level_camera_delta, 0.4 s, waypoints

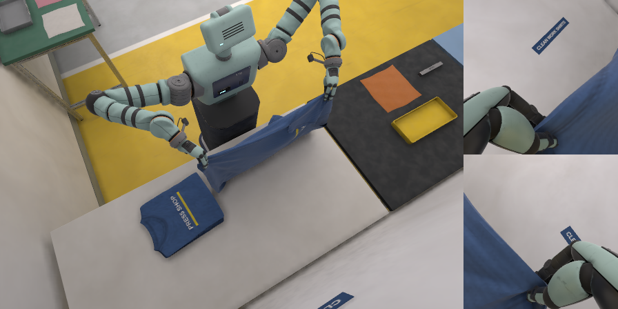R -115 823 284, 31 87 -38, 74 -47 -49, 0, tips 10 31 105, 18 39 104, 3 39 105. L 354 829 559, 0 88 -47, -1 47 88, 0, tips 13 -29 105, 18 -41 105, 4 -40 106. Base. Camera 2051, -2 93 36, 100 3 0

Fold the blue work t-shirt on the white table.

R500500500t507533483i496480488m502489494 L492500501499504499500t504465482i497521488m502512492 B500500500
